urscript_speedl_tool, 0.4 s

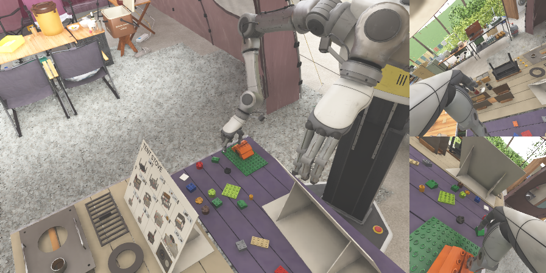R 56 987 1012, -1 100 -1, -84 -2 -54, 45, tips 12 8 134, 16 93 135, 7 47 80, -11 43 71. L 186 433 415, 0 100 0, 68 0 73, 104, tips 9 10 133, 25 -112 135, 7 -113 135, -11 -113 131. Base. Camera 1057, -5 67 74, 100 7 0

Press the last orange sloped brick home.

speedl(in_tool([0.001, 0.000, 0.034, 0.00, 0.00, 0.00]), a=5) # right
rq_move(144) # right
set_thumb([0.000, 0.000, 0.000]) # right
set_index([0.000, 0.000, 0.000]) # right
set_middle([0.000, 0.000, 0.000]) # right
set_ring([0.000, 0.000, 0.000]) # right
speedl(in_tool([-0.001, 0.002, -0.001, 0.00, 0.00, 0.00]), a=5) # left
rq_move(0) # left
set_thumb([0.000, 0.000, 0.000]) # left
set_index([0.000, 0.000, 0.000]) # left
set_middle([0.000, 0.000, 0.000]) # left
set_ring([0.000, 0.000, 0.000]) # left
set_base([0.000, 0.000, 0.000])
